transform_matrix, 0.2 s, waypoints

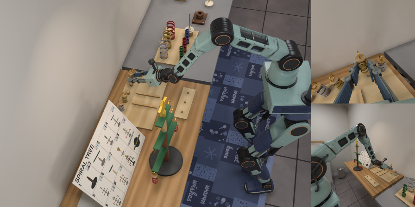R 764 -101 892, 81 -36 -47, -41 -91 -1, 27. Base. Camera 540 1231 2435, 5 -60 -80, -100 -2 -5
matrix: 0.424 -0.406 0.809 0.764 -0.195 -0.914 -0.357 -0.101 0.884 -0.006 -0.467 0.892; gripper: 0.027
base: 0.000 0.000 0.000

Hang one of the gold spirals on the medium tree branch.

matrix: 0.423 -0.414 0.806 0.741 -0.198 -0.910 -0.364 -0.072 0.884 -0.006 -0.467 0.933; gripper: 0.022
